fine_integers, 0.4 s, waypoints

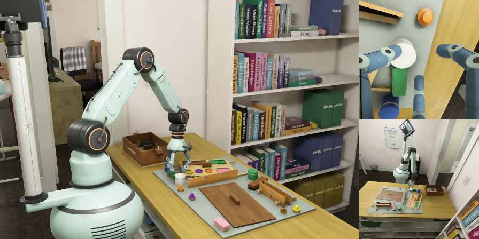R 127 -418 883, -19 14 -97, 29 95 8, 57, tips 0 -37 147, 32 18 147, -32 18 146. Base. Camera -1311 254 1586, 87 -42 -28, -43 -90 -1
12710,-41802,88303,-4161,-29010,-1670,5730,0,-3650,14662,3194,1793,14673,-3188,1840,14647,0,0,0

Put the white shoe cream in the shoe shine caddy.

13207,-43231,88401,2548,-28493,-520,5710,0,-3703,14660,3197,1849,14670,-3158,1789,14642,-27,1,0
